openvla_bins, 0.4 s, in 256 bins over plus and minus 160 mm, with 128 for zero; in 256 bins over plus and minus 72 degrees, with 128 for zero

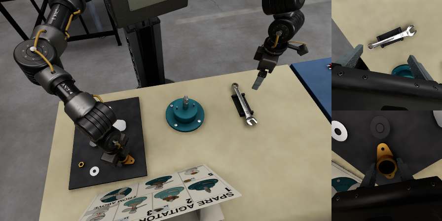R -171 182 730, 5 52 85, 31 -82 49, 47. L 358 -135 715, 6 52 85, -44 78 -45, 110. Camera 732, -5 -53 -85

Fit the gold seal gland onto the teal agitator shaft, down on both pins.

142 89 90 128 125 123 91 128 128 128 128 128 128 255
